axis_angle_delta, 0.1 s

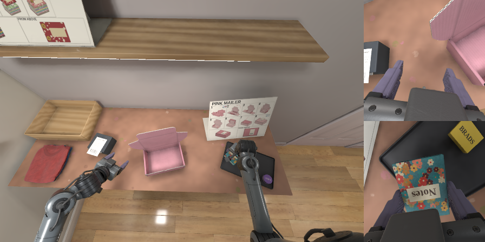R 337 -388 72, 5 -10 -99, -91 -42 0, 77. L 467 262 175, 58 -25 -77, -65 -71 -26, 76. Base. Camera 224 -18 878, 47 -13 -87, -27 -96 0

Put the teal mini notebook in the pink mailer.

right position: 1.6 4.3 1.3; rotation: -0.11 -0.40 0.91 7.2; gripper: 7.4
left position: 0.0 0.0 0.0
base: 0.0 0.0 0.0
